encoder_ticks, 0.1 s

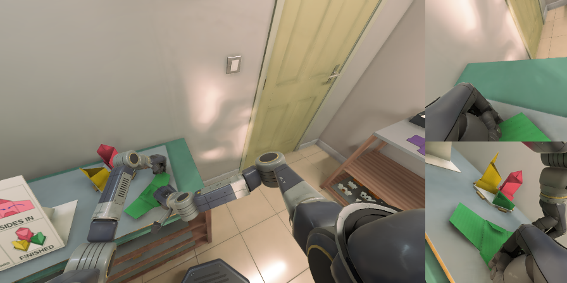R joints 10 59 -111 89 4 -47 84, 428 134 26, 15 20 -97, 78 58 24, 0, tips 21 44 81, 17 48 125, 6 44 74, -10 40 66, -22 39 59. L joints 19 37 -33 67 38 -67 -26, 594 126 34, -5 -5 -100, -81 58 2, 0, tips 21 -44 80, 17 -48 124, 6 -43 75, -10 -40 66, -22 -39 59. Torso joints 589. Base. Camera 112 -20 674, 70 -17 -70, -23 -97 0
2160,2720,789,3060,2094,1509,3001,0,21,44,81,17,48,125,6,44,74,-10,40,66,-22,39,59,2269,2465,1678,2808,2481,1283,1748,0,21,-44,80,17,-48,124,6,-43,75,-10,-40,66,-22,-39,59,589,0,0,2048

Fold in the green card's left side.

2156,2717,787,3047,2094,1513,3001,0,21,44,81,14,60,127,6,44,75,-10,40,67,-22,39,60,2299,2453,1680,2873,2477,1229,1751,0,21,-44,80,17,-48,125,6,-44,74,-10,-41,66,-22,-39,59,589,0,0,2048
